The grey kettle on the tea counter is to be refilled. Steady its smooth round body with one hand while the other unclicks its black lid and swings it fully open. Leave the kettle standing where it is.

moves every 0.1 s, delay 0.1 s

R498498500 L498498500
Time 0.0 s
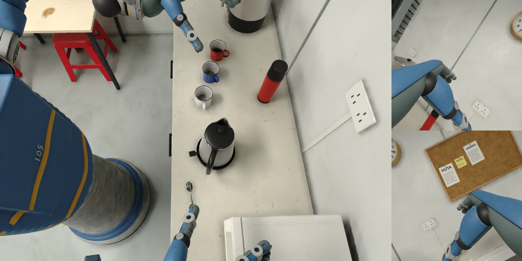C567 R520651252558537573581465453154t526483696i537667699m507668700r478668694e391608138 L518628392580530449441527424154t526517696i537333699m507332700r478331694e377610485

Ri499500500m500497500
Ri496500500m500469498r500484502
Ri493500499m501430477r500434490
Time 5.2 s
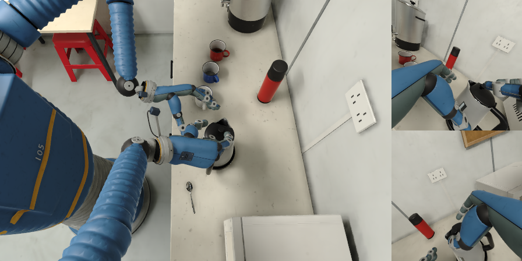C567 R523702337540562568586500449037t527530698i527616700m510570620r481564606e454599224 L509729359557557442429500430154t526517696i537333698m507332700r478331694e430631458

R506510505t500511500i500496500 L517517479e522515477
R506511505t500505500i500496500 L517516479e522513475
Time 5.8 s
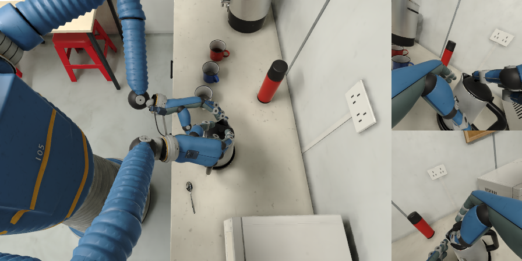C567 R526708340540562568586500449021t527542698i528608699m511570619r481564606e457605228 L519738350557557441428500430154t526517696i537333698m507332700r478331694e439638447

R503511504t501508499i501492499m500500496r500501496 L515515481
R502510503t500501500i500499500m500501500r499500500 L513512484
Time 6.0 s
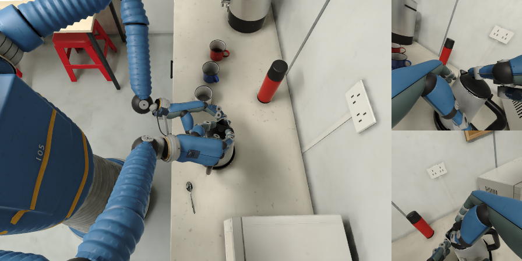C567 R527710341540562568586500449019t527543697i528606699m511570619r482564606e457606229 L522741347557558441428500430154t526517696i537333698m507332700r478331694e442640443

R501509502t500504499i500496499m500500498r500500499 L511510487
R500507501t499496501i499504501m500500503r500500503 L508508490t500496501i500504501m500505500r500505500
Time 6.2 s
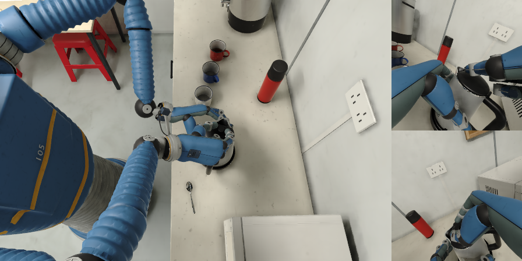C567 R528712342540562568586500449015t527546697i529604699m511570617r481565604e458608230 L524743344557558441428500430154t526517696i537333698m507332700r478331694e444641440

R500505500t500502500i500498500m500500501r501500500 L506505492
R499503499t500506499i501494499m500500496r500501496 L503504494i500505501m500505500r500505500
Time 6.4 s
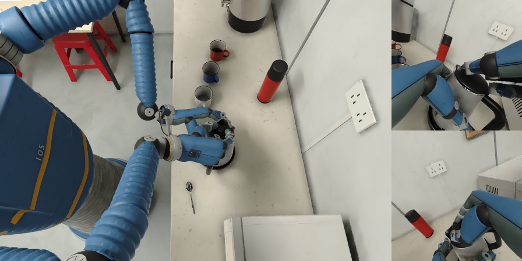C567 R528714342540562568586500449016t527546697i528604699m511570618r481565605e458609231 L525745343557557441428500430154t527515697i537336699m507335700r478334694e445642439

R499502499t500500501i500501500m500500501r500500501 Lt500492501i500506500m500505500r500505500
Rt499505499i500497499m500500499r500500499 Lm500505500r500505500
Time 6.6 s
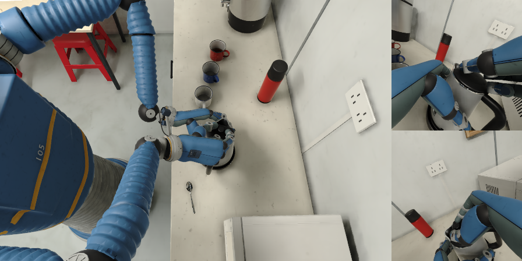C567 R528714342540562568586500449014t527547697i529602699m511570617r482565604e458609231 L526745342557557441428500430150t527513697i537338700m507337700r478336694e445642438

Rt499508499i500494499m500500496r500500496 Li500504500m500505500r500505500
Rt499508498i501492499m500499495r500500495 Lt499496500i500505500m500505500r500505500
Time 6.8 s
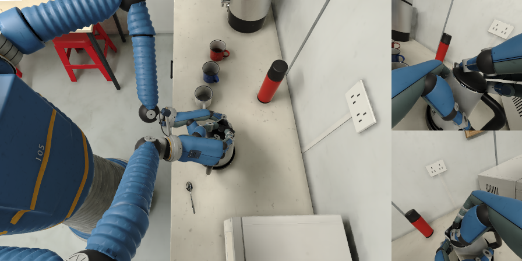C567 R528714342540562568586500449012t528548697i529603699m511570618r482565605e458609231 L526746342557558441428500430140t527508698i537342700m507340699r478340694e445643438

Rt499510497i501491498m500500495r500500495 Lt500496500i500505500m500505500r500505500
Rt499509498m500500495r500501496 L499498499500501500500t500501500i500505500m500501500r500505500
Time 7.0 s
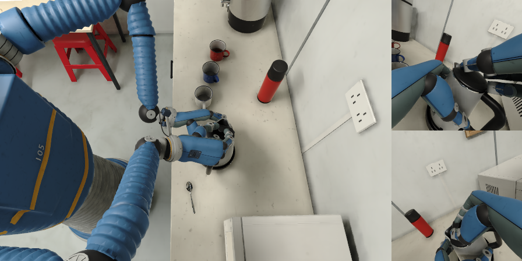C567 R528714342540562568586500449005t529552697i529598698m511569613r482565600e458609231 L526746342557558442428500430136t527506698i537346700m507343699r478343694e445643437

Rt499510498i501491498m500500495r500501496 L499498499t500497500i500500501m500501500r500505500
Rm500500495r500501496 Lt500491501i500503501m500502500
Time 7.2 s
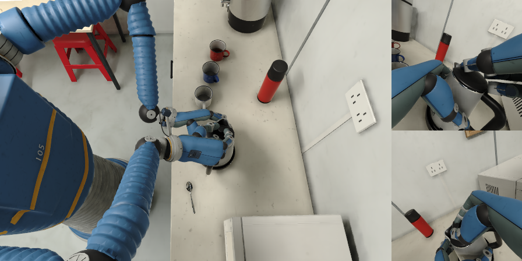C567 R528715342540562568586500449005t529553697i529597698m511570610r482566597e458609231 L526746342557558441428500431136t527507698i537347699m507344699r478347694e445643438

Rm500500495r500501496 Lt500484502i500506501m500504500
Rt499511497i502490497m500500495r500501496 Lt500484502i500508501m500505500r500503500
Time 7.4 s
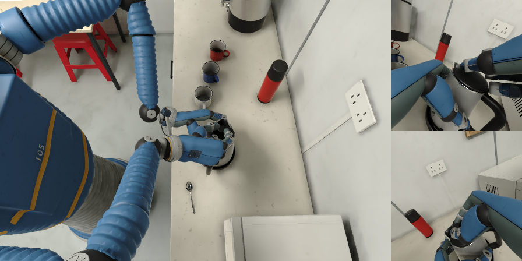C567 R528714342540562568586500449004t529553697i529597699m511570607r482566595e458609231 L526746342557558441428500431134t527505698i537346700m507344699r478348693e445643438

Rm500501496r500501496 Lt500484502i500508501m500506500
Rm500502497r500502497 Li500508501
